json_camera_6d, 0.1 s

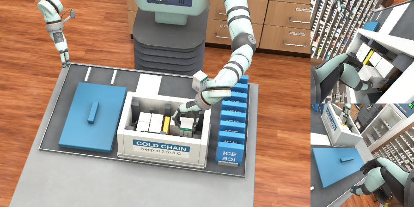R -339 -166 1943, 0 65 76, 28 73 -62, 48, tips 13 9 104, 18 69 105, 3 69 105. L 109 71 1820, -3 79 61, 98 13 -12, 37, tips 13 -13 105, 18 -62 105, 4 -62 105. Base. Camera 1579, 0 -65 -76
{"right": {"position": [-0.339, -0.166, 1.943], "rotation": [0.959, -0.216, 0.185, 0.284, 0.732, -0.620], "gripper": 0.048, "thumb": [0.013, 0.009, 0.104], "index": [0.018, 0.069, 0.105], "middle": [0.003, 0.069, 0.105]}, "left": {"position": [0.109, 0.071, 1.820], "rotation": [0.175, -0.596, 0.784, 0.984, 0.132, -0.120], "gripper": 0.037, "thumb": [0.013, -0.013, 0.105], "index": [0.018, -0.062, 0.105], "middle": [0.004, -0.062, 0.105]}, "base": [0.000, 0.000, 0.000]}

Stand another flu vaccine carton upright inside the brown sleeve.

{"right": {"position": [-0.339, -0.166, 1.943], "rotation": [0.959, -0.216, 0.184, 0.284, 0.732, -0.620], "gripper": 0.048, "thumb": [0.013, 0.009, 0.104], "index": [0.018, 0.069, 0.105], "middle": [0.003, 0.069, 0.105]}, "left": {"position": [0.110, 0.087, 1.837], "rotation": [0.175, -0.607, 0.775, 0.984, 0.133, -0.118], "gripper": 0.022, "thumb": [0.014, -0.026, 0.103], "index": [0.018, -0.055, 0.104], "middle": [0.004, -0.057, 0.104]}, "base": [0.000, 0.000, 0.000]}
